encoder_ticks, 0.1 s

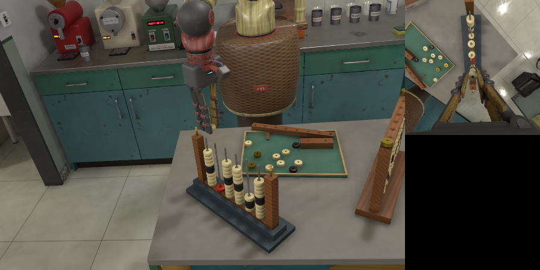R joints 14 39 15 70 1 56 122, 728 -168 285, -1 1 -100, 70 -72 -1, 25. Torso joints 417. Base. Camera 1549 -78 781, -83 -12 -54, -6 99 -12
2205,2489,2216,2847,2054,2689,3433,25,417,0,0,2048

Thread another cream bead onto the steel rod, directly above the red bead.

2199,2513,2220,2833,2054,2675,3439,19,417,0,0,2048
